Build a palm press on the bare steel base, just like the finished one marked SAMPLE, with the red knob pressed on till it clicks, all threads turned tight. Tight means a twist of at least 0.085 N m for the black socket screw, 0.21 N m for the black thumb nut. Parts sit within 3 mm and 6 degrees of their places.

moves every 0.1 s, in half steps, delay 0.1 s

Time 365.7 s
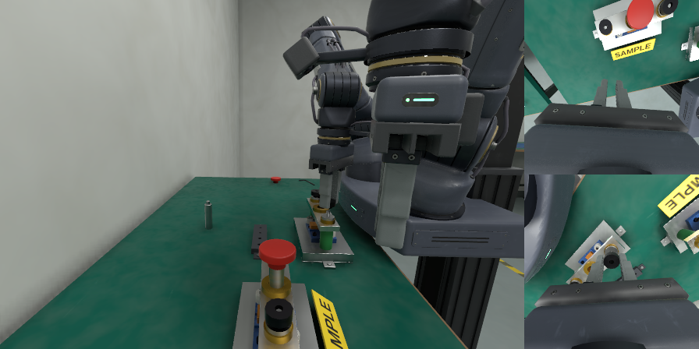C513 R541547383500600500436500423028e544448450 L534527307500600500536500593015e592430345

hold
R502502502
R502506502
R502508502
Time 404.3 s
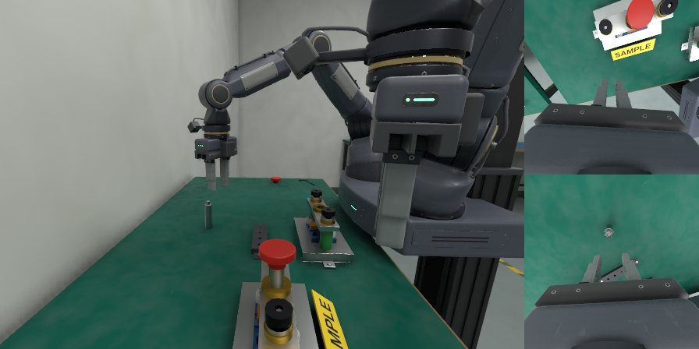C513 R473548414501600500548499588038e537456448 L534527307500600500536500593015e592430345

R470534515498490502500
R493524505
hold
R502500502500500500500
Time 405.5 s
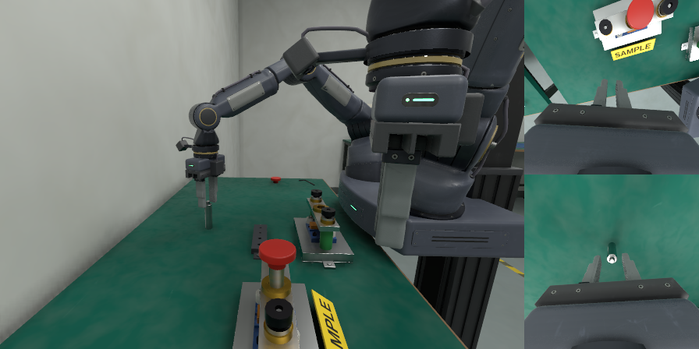C513 R467561417500600500541500591038e529466449 L534527307500600500536500593015e592430345

R502516502
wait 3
R502498502500500500462
hold
hold
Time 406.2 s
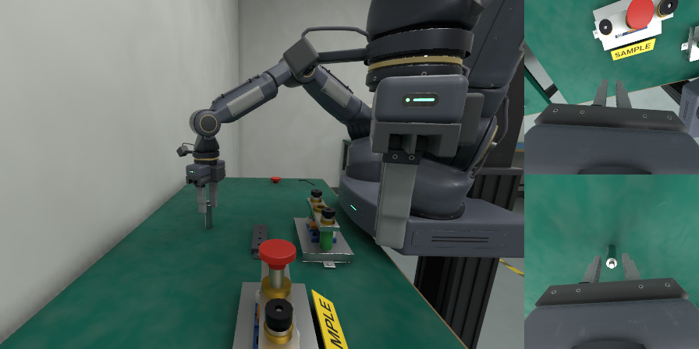C513 R467564417500600500541500591038e529467448 L534527307500600500536500593015e592430345

hold
hold
hold
hold
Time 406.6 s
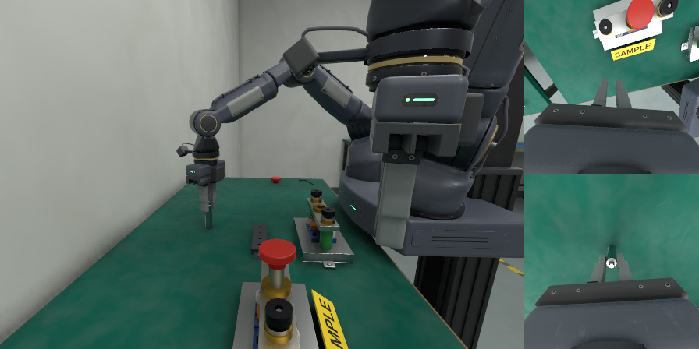C513 R467564417500600500541500591019e529467448 L534527307500600500536500593015e592430345

hold
R504476501
R512456500
R539444493500498500500
R569448488500496500500
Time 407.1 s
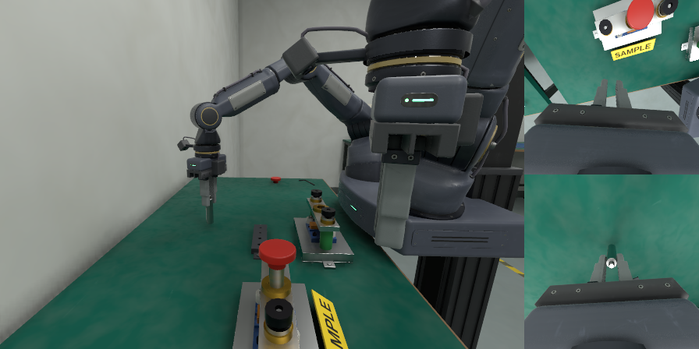C513 R469559416500600500541500591019e530465449 L534527307500600500536500593015e592430345

R588454482500494500500
R596460481500494500500
R600464480500494500500
R600464480500494500500
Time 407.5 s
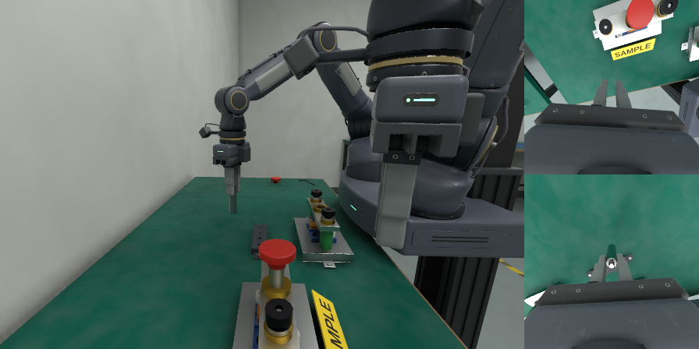C513 R488550412500600500537500593019e541451449 L534527307500600500536500593015e592430345

R600464480500492498500
R602462480500492498500
R600464480500494500500
R602464480500494500500
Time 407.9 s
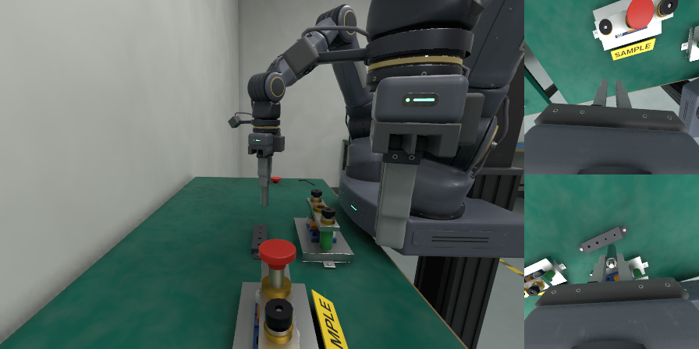C513 R511542407500600500532500595019e558438451 L534527307500600500536500593015e592430345

R600464480500494500500
R600466480500494500500
R600472480500494500500
R594484481500494498500
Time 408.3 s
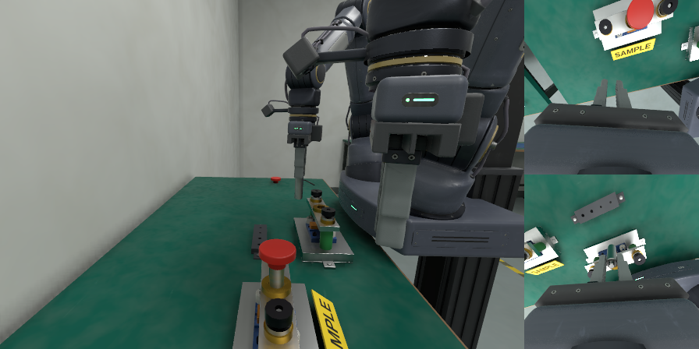C513 R530536403499600500528501596019e568432453 L534527307500600500536500593015e592430345

R563508489
R532528494500498500500
R508522501
R502508502
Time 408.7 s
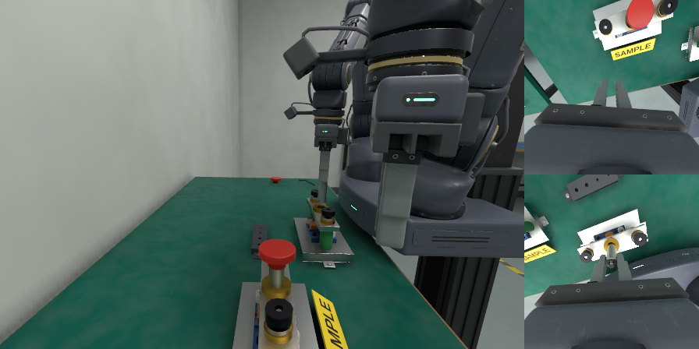C513 R541538400500600500526500597019e574431453 L534527307500600500536500593015e592430345

hold
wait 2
R502502502
R502506502
R502508502
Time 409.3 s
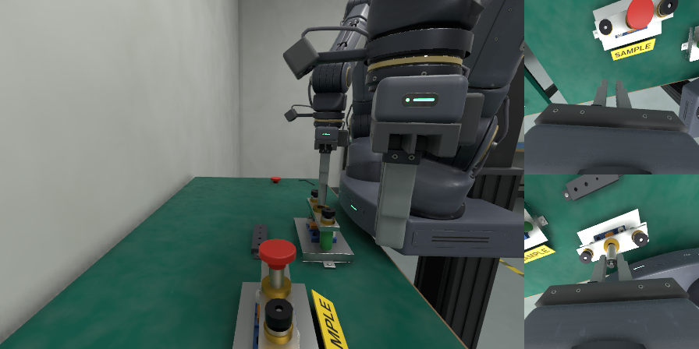C513 R541539400499600500526500597019e574431452 L534527307500600500536500593015e592430345

R500510502
R502510502
R502510502
R502508502500500500500
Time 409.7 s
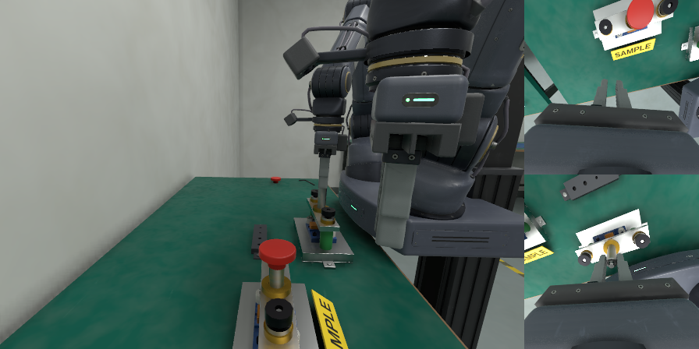C513 R541542400500600500526500597019e573432451 L534527307500600500536500593015e592430345

R500508502
R502508502
R502510502
R502510502
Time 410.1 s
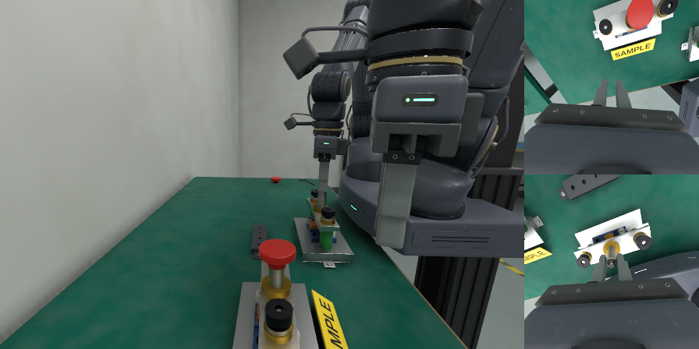C513 R541544400500600500526500597019e572433449 L534527307500600500536500593015e592430345

R500510502
R503508504
R503508504
R502510502
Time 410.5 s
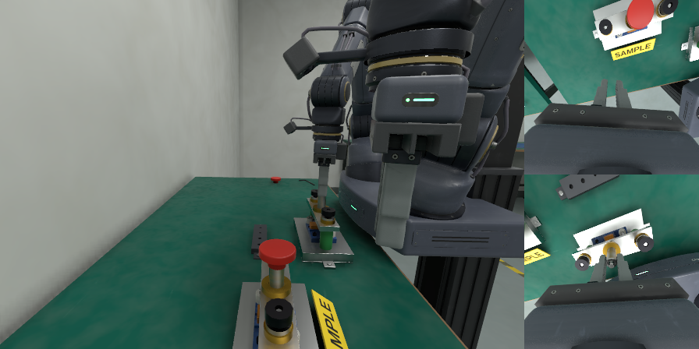C513 R541546400500600500526500597019e572433448 L534527307500600500536500593015e592430345

R502510502
R502510502
R500508502
R500508502
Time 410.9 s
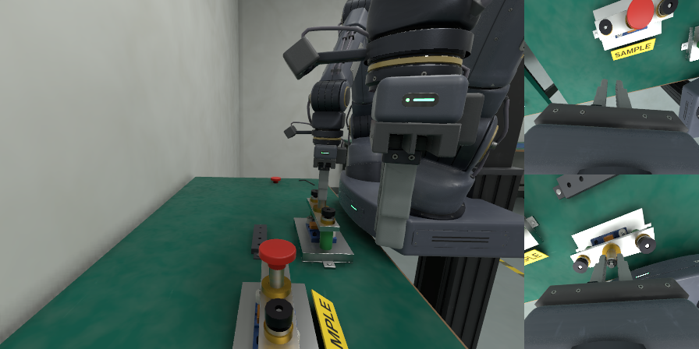C513 R541549400500600500526500597019e571434446 L534527307500600500536500593015e592430345

R502510502
R502510502
R502508502
hold
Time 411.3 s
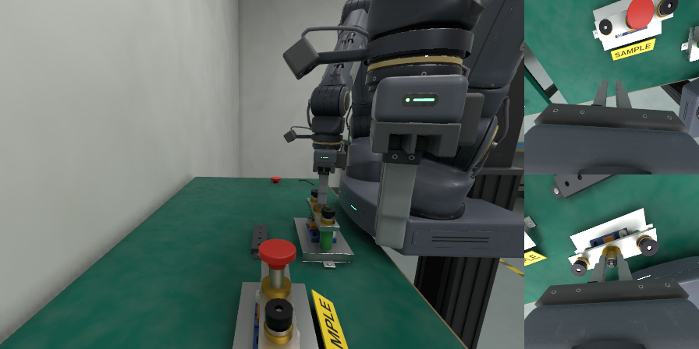C513 R541551400500600500526500597019e570435445 L534527307500600500536500593015e592430345

R502498502
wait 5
R500500502500500500540
R500500502500500500540
R500498502500500500540
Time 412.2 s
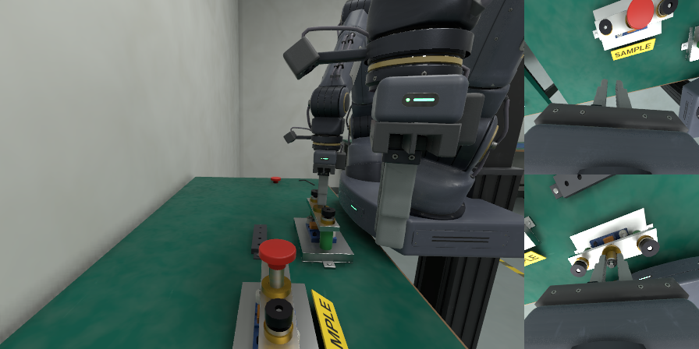C513 R541552400500600500526500597022e570435445 L534527307500600500536500593015e592430345

R502498502500500500540
R502498502500500500528
hold
hold
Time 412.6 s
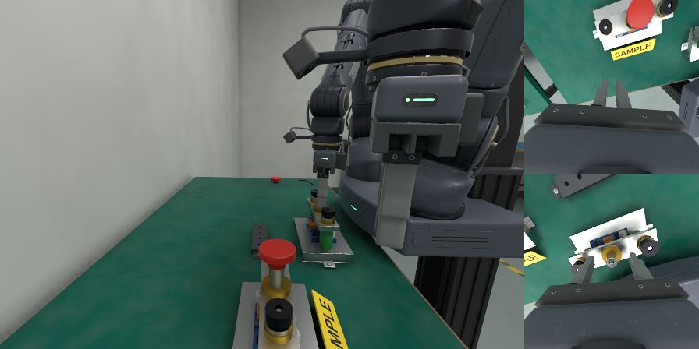C513 R541552400500600500526500597064e570435445 L534527307500600500536500593015e592430345

hold
R502496502
R503478504
R501458504
R500444512
R499442529
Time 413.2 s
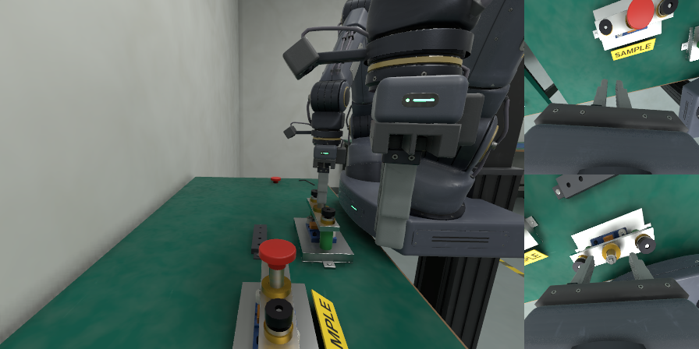C513 R541547400500600500526500597064e571434447 L534527307500600500536500593015e592430345

R493464562
R486490594
R482508607
R483514609
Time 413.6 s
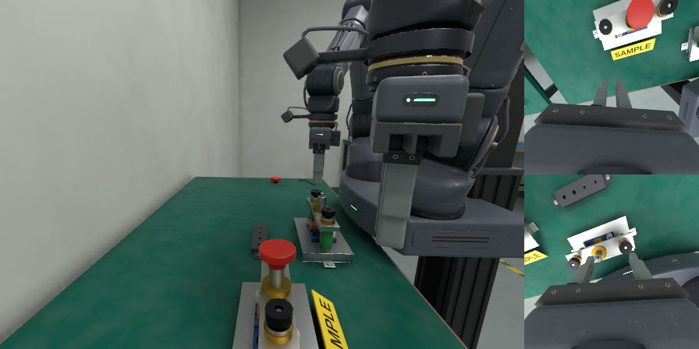C513 R539540412500600500526500597064e574429460 L534527307500600500536500593015e592430345

R485516608
R484518606
R485518608
R485518608
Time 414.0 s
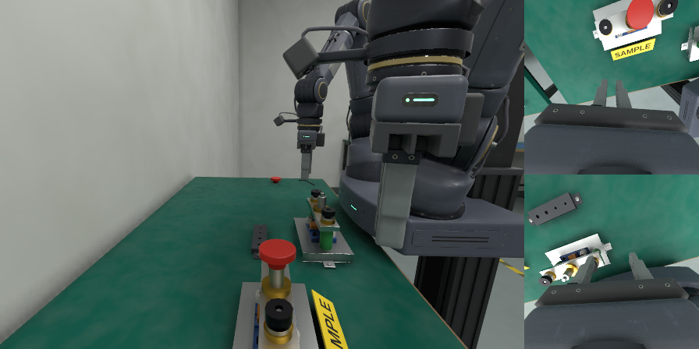C513 R535543435500600500526500597064e573427473 L534527307500600500536500593015e591430345

R485518608
R483518609
R483518609
R484518606
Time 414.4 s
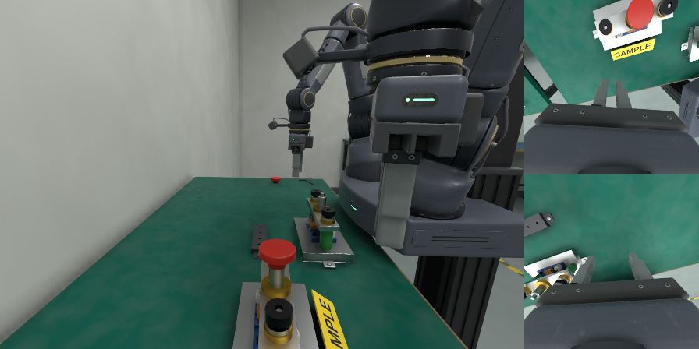C513 R531548460500600500526500597064e572427487 L534527307500600500536500593015e591430345

R486518604
R484516606
R483518609
R482518605
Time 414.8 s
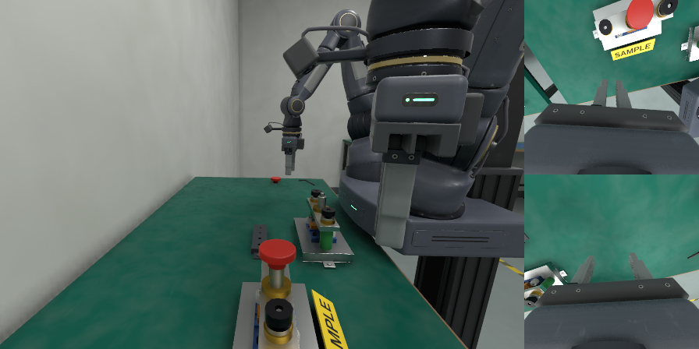C513 R528552483500600500526500597064e571429495 L534527307500600500536500593015e591430345

R482518605
R484516606
R484516606
R484518606
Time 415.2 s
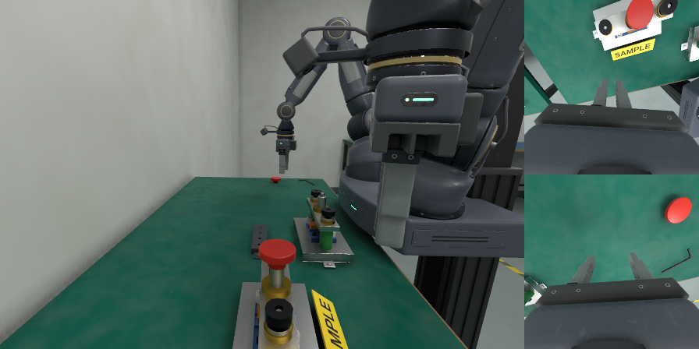C513 R524556506500600500526500597064e567433503 L534527307500600500536500593015e592430345

R484518606
R483518609
R484522602
R486526594
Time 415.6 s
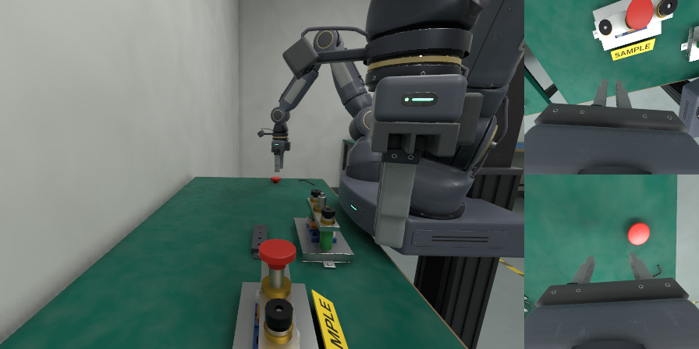C513 R521560525500600500526500597064e563437509 L534527308500600500536500593015e592430345

R491534563
R497538529
R499526508
hold
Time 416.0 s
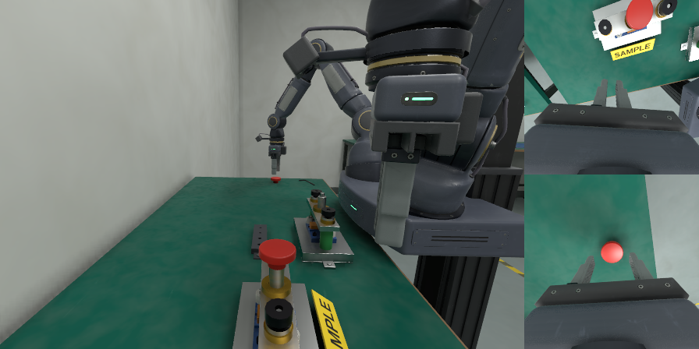C513 R519568540500600500526500597064e556444517 L534527308500600500536500593015e592430345

R502498500
hold
hold
hold
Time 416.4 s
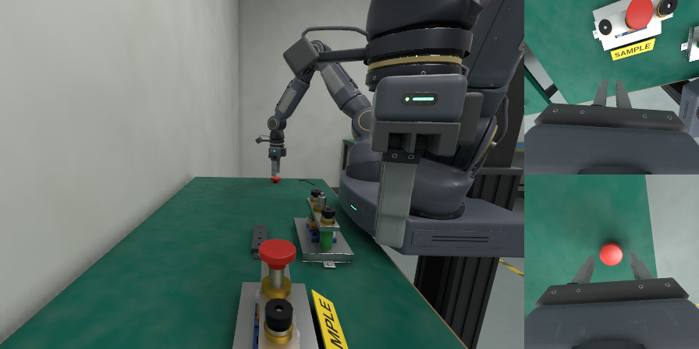C513 R519568540500600500526500597064e556444517 L534527308500600500536500593015e592430345

R502498498
hold
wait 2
R502514500
R502526500
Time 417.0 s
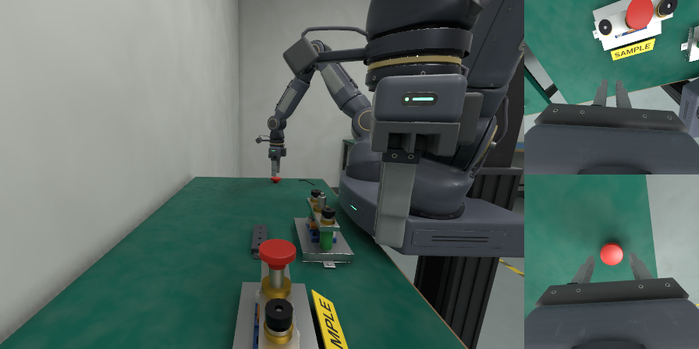C513 R519568540500600500526500597064e555445517 L534527308500600500536500593015e592430345

R502530500
R502526500
R502516500
hold
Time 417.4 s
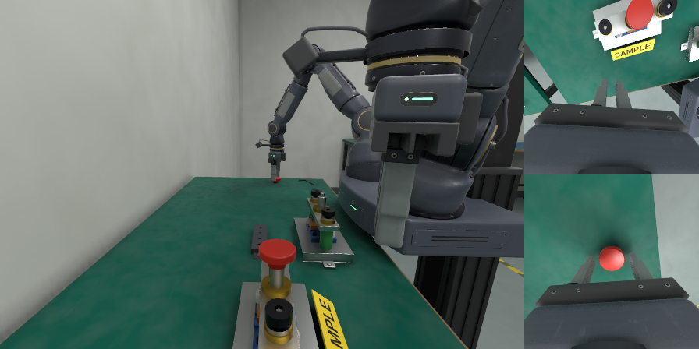C513 R519574539500600500526500597064e552448518 L534527308500600500536500593015e592430345

R502498500
hold
R502498500500500500460
R502498500500500500460
R502500500500500500460
hold
